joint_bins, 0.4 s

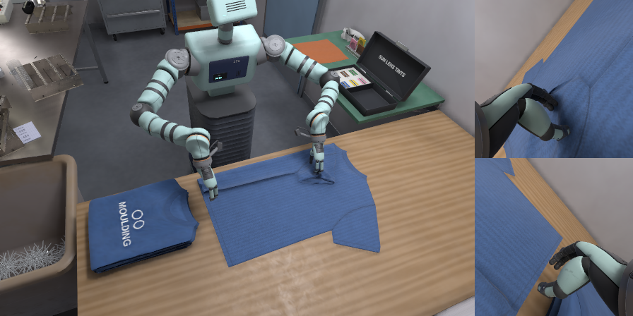R joints 75 57 -48 83 85 -88 65, 657 -248 103, -8 0 -100, 100 1 -8, 37, tips 13 14 104, 18 64 105, 3 64 105. L joints 66 57 -53 94 70 -73 66, 626 215 28, 0 0 -100, -99 13 0, 40, tips 13 -13 104, 17 -66 105, 4 -66 105. Torso joints 176. Base. Camera 1252 -393 985, -61 25 -75, 34 94 3

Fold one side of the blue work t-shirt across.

128 128 128 129 128 128 128 118 128 128 128 128 128 128 128 128 128 144 100 127 74 125 141 102 126 128 128 128 128 128 128 128 128 128 128 128 128 128
